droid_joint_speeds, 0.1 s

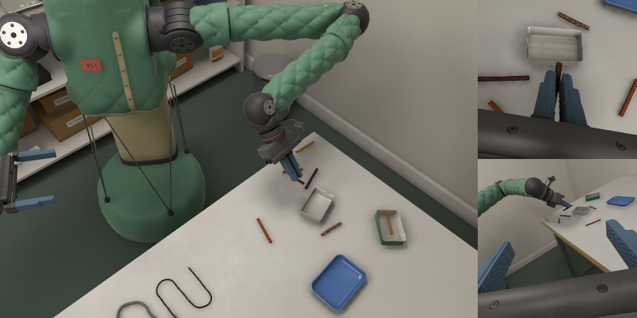R joints 41 21 -14 117 -71 76 -24, 655 -51 260, -14 99 -7, 99 13 -10, 110. L joints -20 92 21 137 -131 88 90, 589 527 89, 51 43 -74, 64 -76 0, 7. Torso joints 509. Camera 1217 293 949, -63 8 -77, 12 99 0

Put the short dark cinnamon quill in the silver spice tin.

[-0.02, 0.00, 0.01, 0.00, 0.00, 0.00, -0.02, 0.00, 0.00, -0.56, 0.27, -0.06, -0.01, -0.20, -1.15, 0.94, 0.008]
